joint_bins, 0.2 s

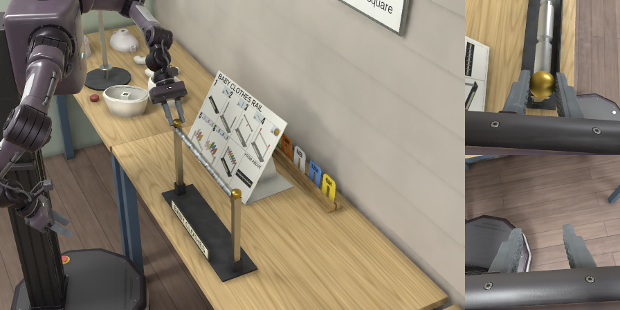R joints -17 86 -110 112 73 2 -126, 71 -373 177, 62 17 -77, 26 -97 0, 46. L joints 61 46 -84 120 -44 -21 -104, 407 -23 301, 23 -60 -77, -93 -36 0, 28. Torso joints 861. Base. Camera 382 -1884 1430, 9 82 -56, 99 -11 0

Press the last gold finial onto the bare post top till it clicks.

128 128 128 128 128 128 128 107 127 128 127 127 129 128 126 0 128 128 128 128
